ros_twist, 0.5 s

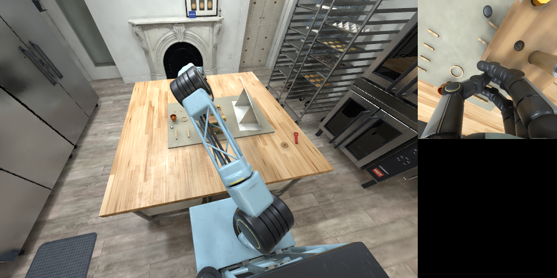R 909 65 1089, 0 0 -100, -87 -50 0, 0, tips 0 -5 171, 30 -12 171, 0 16 177, -30 -8 171. Base. Camera 15 188 1791, 62 -14 -77, -22 -98 0

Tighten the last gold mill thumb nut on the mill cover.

twist: {linear: {x: 0.003, y: 0.001, z: -0.001}, angular: {x: 0.00, y: 0.00, z: -0.26}}
gripper: {position: 0.000}
thumb: {thumb_x: 0.000, thumb_y: 0.001, thumb_z: 0.000}
index: {index_x: 0.000, index_y: -0.025, index_z: -0.015}
middle: {middle_x: 0.000, middle_y: 0.017, middle_z: 0.013}
ring: {ring_x: 0.000, ring_y: -0.002, ring_z: 0.002}
cmd_vel: {linear: {x: 0.000, y: 0.000}, angular: {z: 0.000}}
